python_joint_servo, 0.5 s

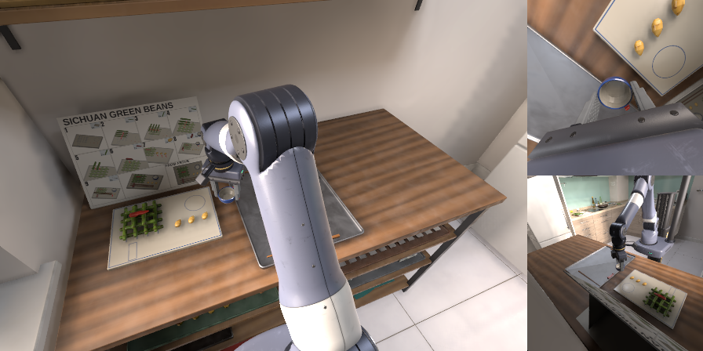R joints -9 42 76 -1 62 39, 557 80 81, -1 -1 -100, 49 87 -1, 56. Torso joints 505. Base. Camera 20 129 674, 68 -22 -70, -30 -95 0
arm.servo_j([-0.162, 0.737, 1.326, -0.010, 1.089, 0.679])
arm.gripper.move(0.056)
torso.move(0.505)
base.move(0.000, 0.000, 0.000)

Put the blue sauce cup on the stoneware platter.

arm.servo_j([-0.309, 0.915, 1.025, -0.003, 1.210, 0.807])
arm.gripper.move(0.050)
